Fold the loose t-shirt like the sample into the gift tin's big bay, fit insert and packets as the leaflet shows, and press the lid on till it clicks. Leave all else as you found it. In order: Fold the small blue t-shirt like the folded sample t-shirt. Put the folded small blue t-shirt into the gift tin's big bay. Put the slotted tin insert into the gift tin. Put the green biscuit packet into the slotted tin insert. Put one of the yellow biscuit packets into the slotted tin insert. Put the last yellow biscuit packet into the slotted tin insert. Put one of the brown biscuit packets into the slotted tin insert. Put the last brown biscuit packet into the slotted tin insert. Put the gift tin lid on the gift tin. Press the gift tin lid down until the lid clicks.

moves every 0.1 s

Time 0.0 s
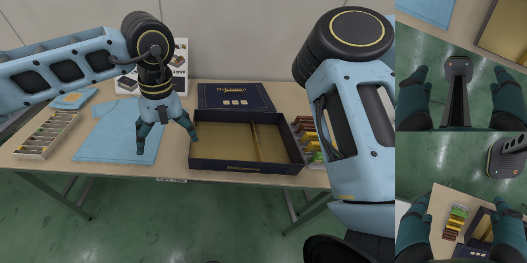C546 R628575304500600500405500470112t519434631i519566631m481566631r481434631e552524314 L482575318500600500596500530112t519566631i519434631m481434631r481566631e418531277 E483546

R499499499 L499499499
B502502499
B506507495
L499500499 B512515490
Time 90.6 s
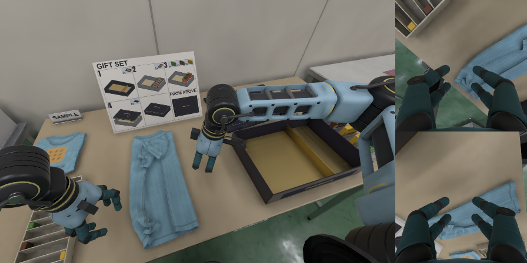C546 R506607323485599505480501402040t518472631i519528631m481528631r481473632e591547311 L443608283514599504532491594040t518528631i519472632m481472631r481528631e377546232 E483546

R524500480496490498500 L482499498498488500500
R521500482496491499500 L484499499499490500500
R519500483496492499500 L486499499499491500500
R516500485497493499500 L488499499499492500500
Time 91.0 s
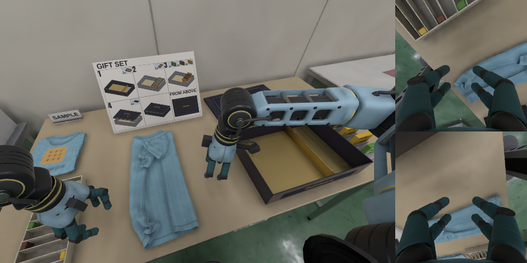C546 R514607316485599499490497400040t518472631i519528631m481528631r481473632e597548306 L437608283514599504520493598040t518528631i519472632m481472631r481528631e375547227 E483546

R512500488498495499500 L490499499499493501500
hold
L497500500
R501500499499499500500
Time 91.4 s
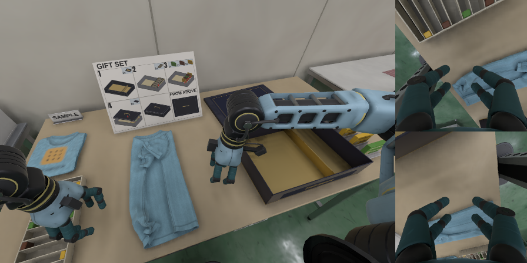C546 R517607314486599496495496400040t518472631i519528631m481528631r481473632e600548305 L434608283513599504514494599040t518528631i519472632m481472631r481528631e375547225 E483546

R501500499
hold
hold
R497502495500499500500 L506502498500498499500
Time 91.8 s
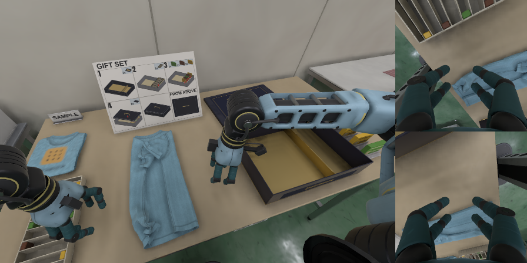C546 R517607313486599496495495400040t518472631i519528631m481528631r481473632e600548304 L434608283513599504514494599040t518528631i519472632m481472631r481528631e375547225 E483546

R492505491501497501500 L512504498500496499500e501496508
R486508485501494501500 L520508498499493498500
R482510481501493502500 L525509498499491498500
R479512477501491502500 L530512497498489497500
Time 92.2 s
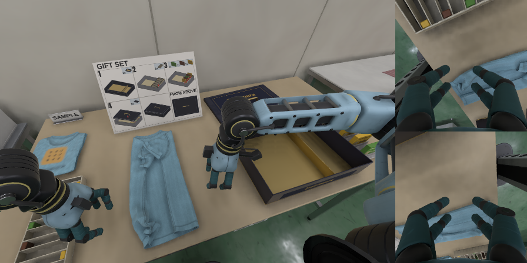C546 R513609310486599496501496400040t518472631i519528631m481528631r481473632e597549307 L440610283514599504507495600040t518528631i519472632m481472631r481528631e376546229 E483546

R477514475501491502500 L533513497499488497500
R475515472501490503500 L536514497498487497500
R474516472501489503500e472504516 L537514497499486497500
R474516472501489503500 L537514497499486497500
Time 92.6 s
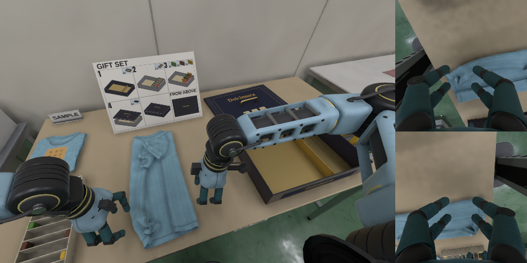C546 R505614301484599495512497401040t518472631i519528631m481528631r481473632e589551312 L451615282516599504492497600040t518528631i519472632m481472631r481528631e379547240 E483546

R474515473501489503500 L536514497499486496500
R476514474501490503500 L534513496499488496500e514503530
R478513476501491503500 L531512497499489497500
R482511479501493503500 L526510497499491497500
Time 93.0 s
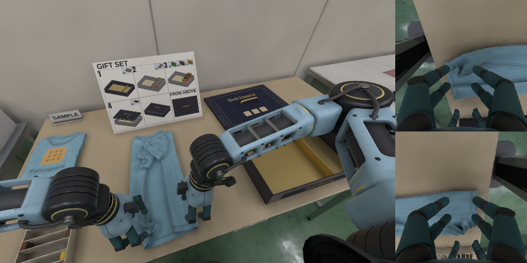C546 R496620293482598494524499403040t518472631i519528631m481528631r481473632e579553317 L463620281519598506478499597040t518528631i519472632m481472631r481528631e383548250 E483546

R486509484501494502500 L521508498499492498500
R491505490 L514505498
hold
hold
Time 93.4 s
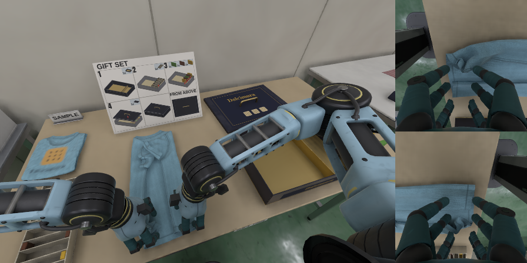C546 R492622289481598494529500404040t518472631i519528631m481528631r481473632e573554318 L468622281520598506471500596040t518528631i519472632m481472631r481528631e387550255 E483546

hold
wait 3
R500500499 L499499500
hold
hold
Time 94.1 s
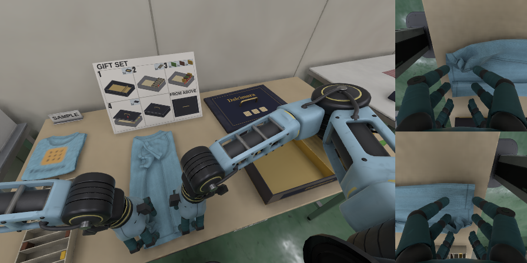C546 R492622289480598494529500404040t518472631i519528631m481528631r481473632e573555318 L468622281520598506471500596040t518528631i519472632m481472631r481528631e386550255 E483546

L500500499
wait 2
R500503499 L501503499
R500506499 L501507499
R501511499 L502511500
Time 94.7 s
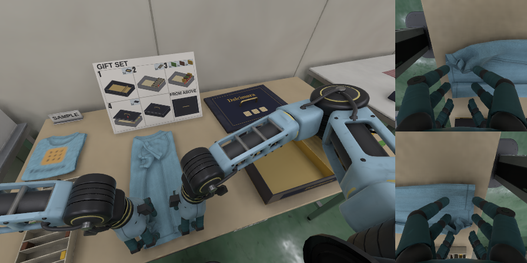C546 R492624289480598494529500404040t518472631i519528631m481528631r481473632e573555318 L468624281520598506471500596040t518528631i519472632m481472631r481528631e386550255 E483546

R501513499 L503514500500500501500
R502515499500500499500 L503515500
R502515499 L503515500
R501514500 L502514499500499501500
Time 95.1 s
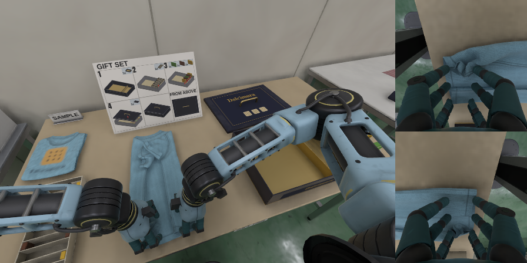C546 R492628289481598494529500404040t518472631i519528631m481528631r481473632e572557318 L469628281519598506471500596040t518528631i519472632m481472631r481528631e388553257 E483546

R501512500 L502512499
hold
R501503499
hold
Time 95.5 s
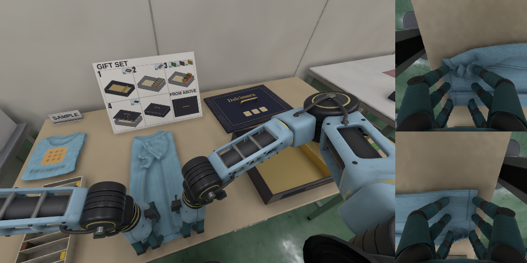C546 R493631289481598494529500404040t518472631i519528631m481528631r481473632e572559318 L469631281518598506470500595040t518528631i519472632m481472631r481528631e389555258 E483546

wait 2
R500500499
R500501499 L501501499
L501502499
R500502499
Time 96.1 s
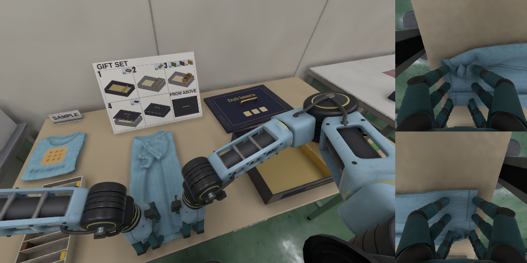C546 R493631289481598494529500404040t518472631i519528631m481528631r481473632e572559318 L469631281519598506470500595040t518528631i519472632m481472631r481528631e389555259 E483546

R500502499 L500502500
R500502499 L500502500
R501502499 L500502499
L500502499
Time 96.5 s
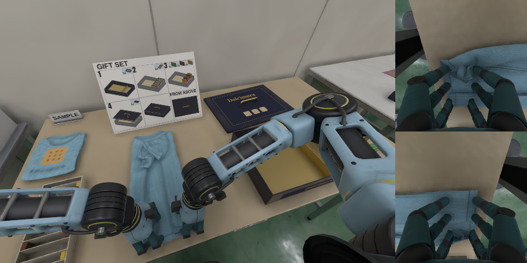C546 R493632289481598494529500404040t518472631i519528631m481528631r481473632e572560318 L469632282519598506470500595040t518528631i519472632m481472631r481528631e389555259 E483546

L500502499t501500500
R500501499
Li500500499
Ri500501499r500499499
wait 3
R500501500m500499500 Lm500501499
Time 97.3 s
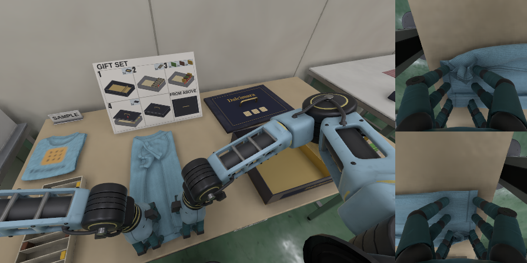C546 R492632289481598494529500404040t518472631i519528630m481528631r481472631e572560318 L469633282518598506470500595039t519528631i519472631m481472631r481528631e389556259 E483546

Rt500510498i500486497m500485496r500515497 L500501500t500492498i500512497m500514496r500487497
R500502501t500520493i500471490m500470488r500530489 Lt500483495i500526492m500527491r500474491
R500501501t500530487i500458479m500458477r500542478 L500502501t500473489i500539481m500539481r500461481
R500501501t500528487i500462478m500463477r500538477 L500501501t500472487i500539477m500538477r500462477
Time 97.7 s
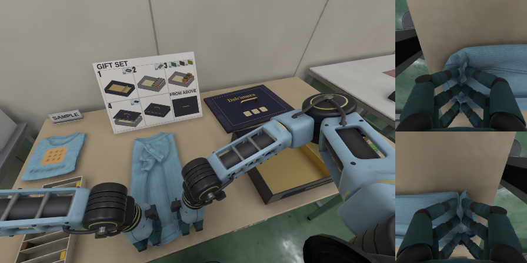C546 R492633289481598494529500404002t518488626i519506624m481508625r481492625e572560318 L469633282518598506470500595001t519512626i519494624m481495624r481506624e389556259 E483546

R500500501t500517493i500478488m500476486r500525486 L500501501t500481492i500524486m500524486r500476486
R500501501t500513496i500483492m500480490r500521490 L500500501t500487496i500516493m500516493r500484493
R500501501t500513495 L499501501t500488497i500514494m500514494r500486494
R499501502t500516493i500479488m500476487r500524486 L499501502t500486494i500519490m500518490r500482490
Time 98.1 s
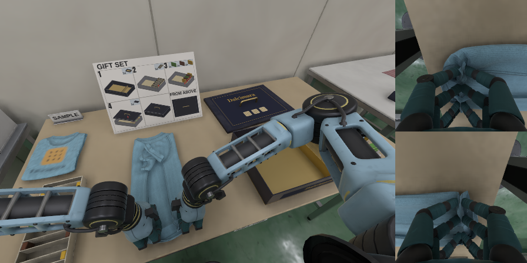C546 R492633290481598494529500404001t518489627i519507626m481508626r481492627e572560318 L469633283518598506470500595001t519511628i519493626m481495626r481506626e389556259 E483546

Rt500519491i500475485m500473483r500527483 Lt500484493i500521488m500520488r500479488
R499502502t500520490i500473483m500470481r500529480 L500502502t500482491i500524485m500523485r500476485
Rt500522488i500471480m500468478r500532477 L500502502t500478488i500529480m500528480r500472480
R499501502i500470479m500468477 L499501502t500477487i500530479m500529478r500471478
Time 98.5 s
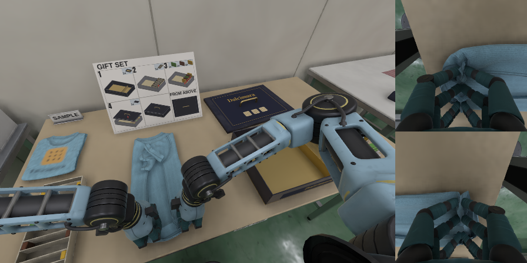C546 R492633291481598494529500404001t518490628i519506626m481507627r481491628e572560318 L468633284518598506470500595001t519510628i519493626m481495626r481505626e389556259 E483546

R499501502t500523487r500533476 L499501502r500471478
Rm500468476 Lm500529478
R499502502 L500502502
R499501502 L500502502
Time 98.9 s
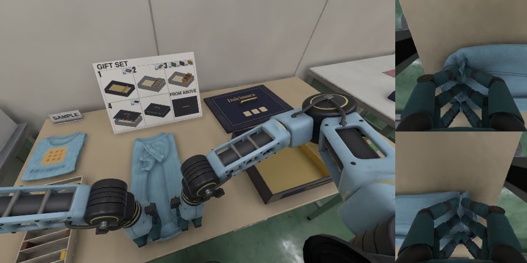C546 R492633291482598494529500404000t518490628i519506626m481507627r481491628e572560318 L468633284518598506470500595001t519510628i519494626m481496626r481505626e389556259 E483546

hold
R500501501
R500502501 L500501500
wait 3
R500497500 L500497500
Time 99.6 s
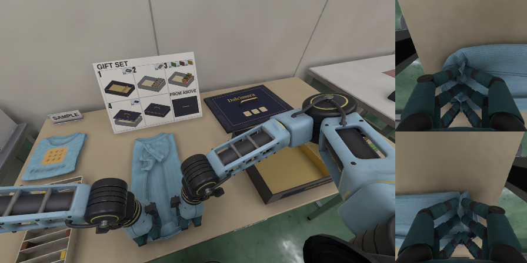C546 R492633292482598494529500404000t518490628i519507626m481507627r481491628e572560318 L468633285518598506470500595001t519510628i519494626m481496626r481505626e389556259 E483546

R500492500 L500492500
R500486501 L499486501i500530479
R500480501i500470478 L499480501500501500500
R499476501501499500500 L499476501i500530478
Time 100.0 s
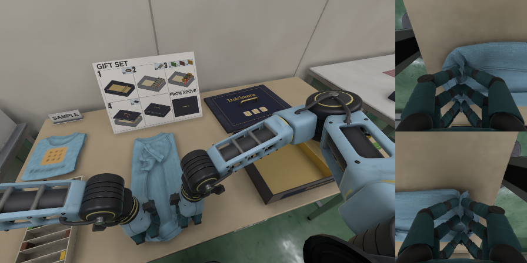C546 R492628292481598494529500404000t518490628i519506626m481507627r481491628e573558318 L468628285518598506471500596000t519511628i519494626m481496626r481505626e388554258 E483546

R499473501 L500473501
R499471502 L499471502
R498470503 L499469503
R498469504 L498468504
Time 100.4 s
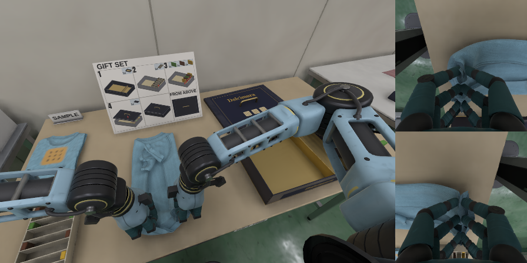C546 R491619293481598495529501404000t518490628i519506626m481507627r481491628e573554318 L467619286518598506471500596000t519511628i519494626m481496626r481505626e387550257 E483546

R498468505 L498468505
R498468507 L498468507
R497469508 L498469508
R497471508 L497470508
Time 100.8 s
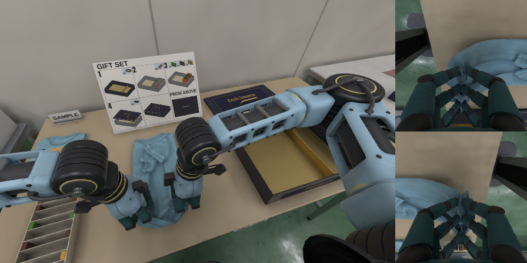C546 R490609295481598495530501404000t518490628i519506626m481507627r481491628e574549318 L467609288518598506471500596000t519511628i519494626m481496626r481505626e387545255 E483546

R496472508 L497472508e500487497
R497474508e498487499 L497474508e502486498
R497477508 L497477508
R498481507 L498480507
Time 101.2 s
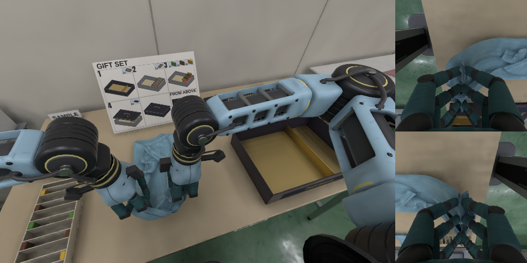C546 R489599299482598495530500404000t518490628i519506626m481507627r481491628e574545318 L465599291518598506471500596000t519511628i519494626m481496626r481505626e387540254 E483546

R498485505 L498485506
R498490503 L499490503
hold
hold
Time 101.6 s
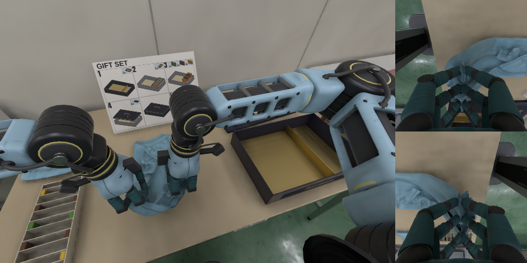C546 R488596300482598495530500404000t518490628i519506626m481507627r481491628e574543317 L465596292518598506471500596000t519511628i519494626m481496626r481505626e387539254 E483546

hold
hold
R500498503 L499498503
R499497507500500499500 L497497507
R498496512 L496496512
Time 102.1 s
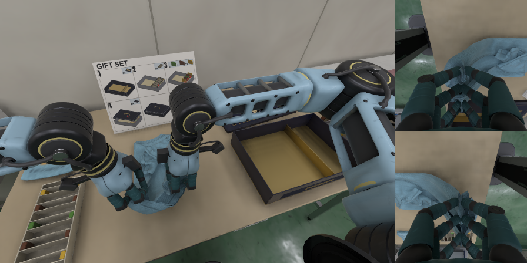C546 R488596301482598495530500404000t518490628i519506626m481507627r481491628e573543318 L464596294518598506471500596000t519511628i519494626m481496626r481505626e387539254 E483546

R497496515 L495496515499500501500
R496496518 L494496518
R495496521 L492496521
R494496525 L491497524
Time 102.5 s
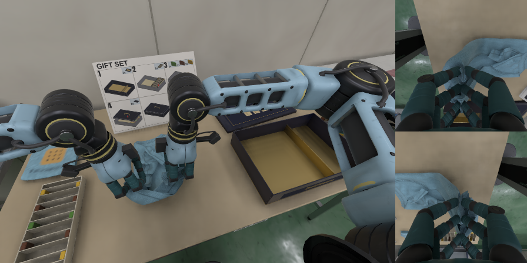C546 R487594308483598494530500405000t518490628i519506626m481507627r481491628e572543318 L462594300518598504471501596000t519511628i519494626m481496626r481505626e388539256 E483546

R493497528501501499500 L490497527
R492498531 L489498530501500501500
R491500533 L489499532
R490502536502500500500 L488502535502500502500
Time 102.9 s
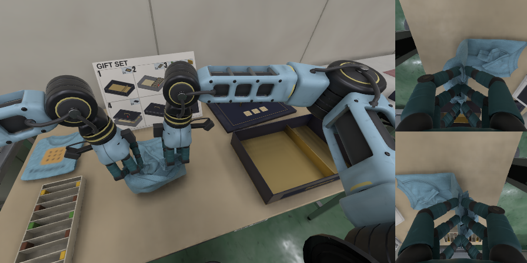C546 R484594318484599495529500404000t518490628i519506626m481507627r481491628e570543318 L458594311517598504471501596000t519511628i519494626m481496626r481505626e390540258 E483546

R490504539504500500500 L487504539503500502500
R489508542505500500500 L486508542504500503500
R488511544505500500500 L485511543505499503500
R487514544505500501500 L486514543505499503500
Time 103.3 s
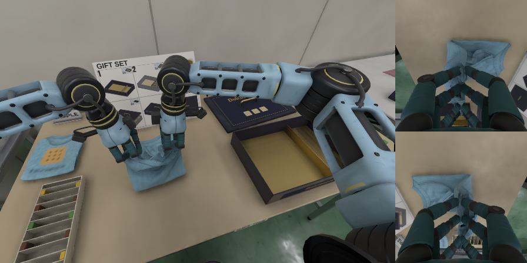C546 R480597333484599498529503404000t518490628i519506626m481507627r481491628e565545319 L453597325514599508471497596000t519511628i519494626m481496626r481505626e394541263 E483546

R487516543506500501500 L486516543505499502500
R488519542506500501500 L487518542506500502500e516508517
R488521540507500501500r500534475 L488521540506500503500e516507515
R489524538507500501500e480508501 L489524538506500503500
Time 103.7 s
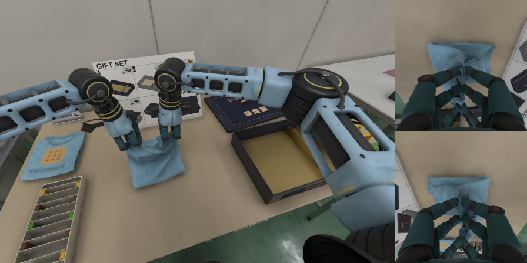C546 R476603347483599504529509405000t518490628i519506626m481507627r481491628e558548320 L449603339512599512471492595000t519511628i519494626m481496626r481505626e399544268 E483546

R490526535507501501500 L489527535506500503500t500476486
R491527531506501501500i500470478 L490528531506500503500
R492528527506500501500 L492528526506500503500
R493527522506500501500 L494526522506499502500
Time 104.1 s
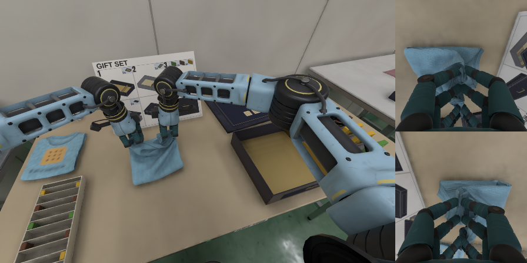C546 R473612358483598509529514405000t518490628i519506626m481507627r481491628e552551320 L446612349509598517472486595000t519511628i519494626m481496626r481505626e404548272 E483546

R494526518505500501500 L495525518505499502500
R496524514504500501500 L495524514504499501500r500470478
R496522512504500502500 L496522512504500501500
R497519509 L497520509
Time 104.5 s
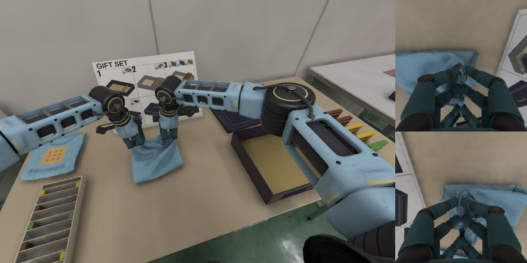C546 R471620362482598513529518406000t518490628i519506626m481507627r481491628e548555319 L444620354508597521471482594000t519511628i519494626m481495626r481505626e407552275 E483546

R498516506503500501500 L498516507503500501500i500530478
R499510503 L500510503m500530477
hold
L500501499
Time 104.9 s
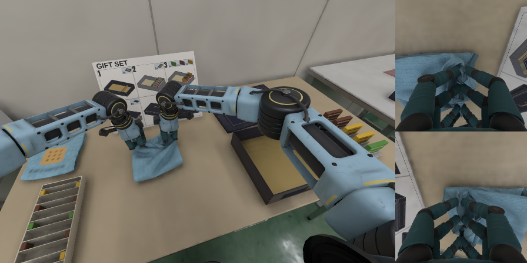C546 R470624364481597515529520406000t518490628i519506626m481507627r481491628e547557319 L444624356507597523472480594000t519511628i519494626m481495626r481505627e408555275 E483546

hold
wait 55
R501495495499500500500 L501497497
R502491490497500500500 L501496496499500499500
R503488485496500499500 L501494495498500499500
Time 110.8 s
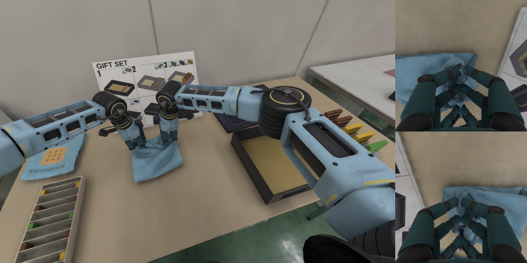C546 R471623363481597514529519406000t518490628i519506626m481507627r481491628e548557319 L444624356507597523471480594000t519511628i519494626m481495626r481505627e408554275 E483546

R504489482494500498500 L502495494497500499500
R504492483493500498500 L501497496497500499500
R504497484492500498500 L501501497
R504504487493500498500 L500505499498500499500
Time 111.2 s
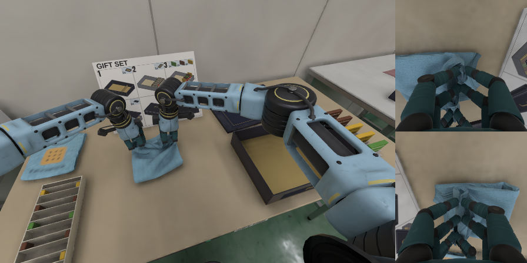C546 R472620359483598509529513405000t518490628i519506626m481507627r481491628e549556320 L444623355508598520471483594000t519511628i519494626m481495626r481505627e408554275 E483546

R503511489494500498500 L500507499498500499500
R502516492495500498500 L500508500
R502517495495500499500 L500508499498500500500
R501512497 L500506499499500500500
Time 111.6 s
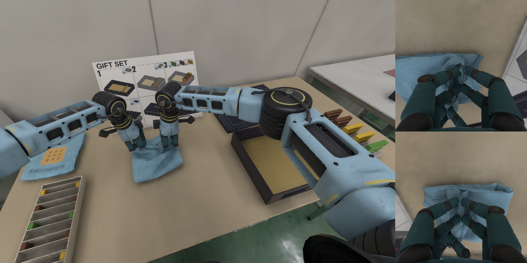C546 R472624355485599502529506404000t518490628i519506626m481507627r481491628e548558319 L444625355510598518471485595000t519511628i519494626m481495626r481505627e409556276 E483546

R501506498
hold
Rm500467476
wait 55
R500500502501500500500 L501500499
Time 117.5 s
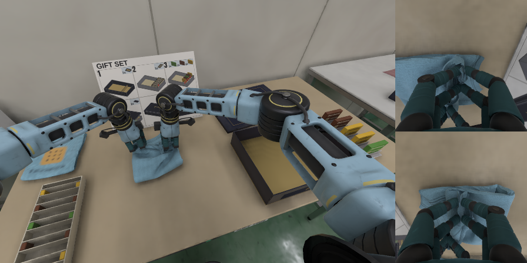C546 R473626355485599499529504404000t518490628i519506626m481507628r481491628e548559319 L444626355510598517471486595000t519511628i519494626m481495626r481505627e410556276 E483546

R499500506502500500500 L500500500
R498501511504500501500 L500501501
R497502514505500501500 L500501501
R496502516506500501500 L500501501
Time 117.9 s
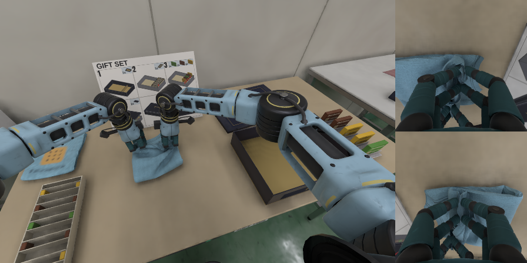C546 R472627358485599503529507404000t518490628i519506626m481507628r481491628e546559319 L444627356510598517471486595000t519511628i519494626m481495626r481505627e410557276 E483546

R496502516506500501500 L500501501
R497501514505500502500
R498501511504500502500 L500501500
R499501507
